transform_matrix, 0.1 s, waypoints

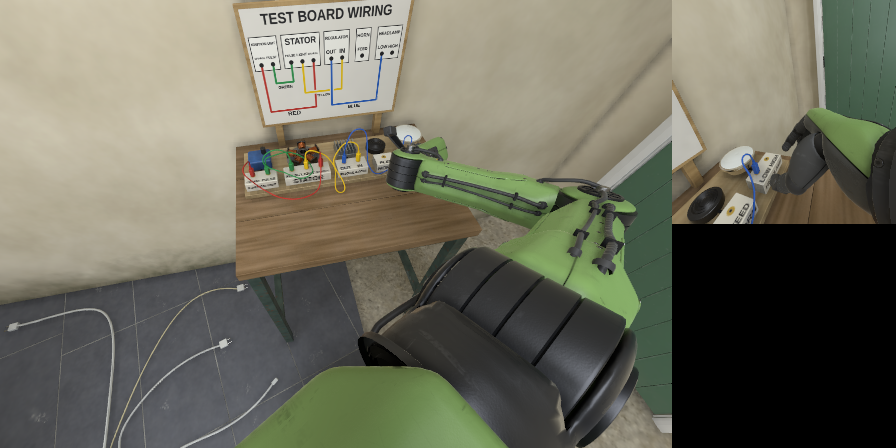R 423 -578 139, 61 -40 -68, -38 -90 20, 24, tips 15 20 124, 15 75 126, 6 43 73, -10 41 66. Base. Camera 107 -46 613, 46 -37 -81, -63 -78 0
matrix: 0.695 -0.380 0.610 0.423 -0.139 -0.904 -0.405 -0.578 0.705 0.197 -0.681 0.139; gripper: 0.024; thumb: 0.015 0.020 0.124; index: 0.015 0.075 0.126; middle: 0.006 0.043 0.073; ring: -0.010 0.041 0.066
base: 0.000 0.000 0.000

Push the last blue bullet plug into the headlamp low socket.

matrix: 0.726 -0.315 0.611 0.393 -0.107 -0.930 -0.352 -0.521 0.679 0.191 -0.709 0.134; gripper: 0.025; index: 0.014 0.075 0.126; middle: 0.006 0.043 0.074; ring: -0.010 0.040 0.065
